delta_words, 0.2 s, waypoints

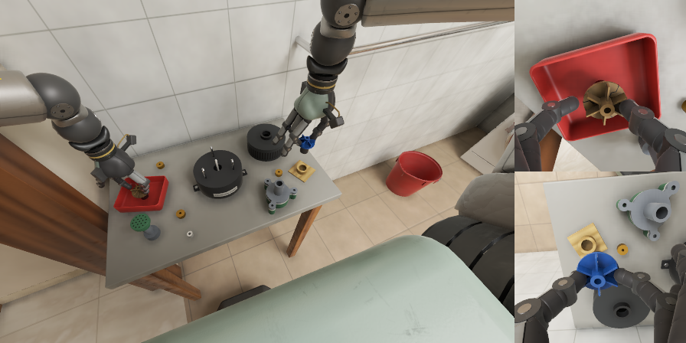R 134 376 402, 0 100 0, -92 0 -39, 28, tips 0 -24 145, 23 78 145, 0 22 147, -23 84 143. L -360 502 323, 4 100 -3, 96 -5 -27, 42, tips 0 30 145, 23 -102 130, 0 -30 146, -23 -101 130. Base. Camera 557, 0 79 61, 100 0 0

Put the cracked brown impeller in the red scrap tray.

R left 7 up 1 near 1 close 15t500518493i500500500m500471487r500505496 L up 8 close 2t500500500i500499499m500502500r500499499 B500500500
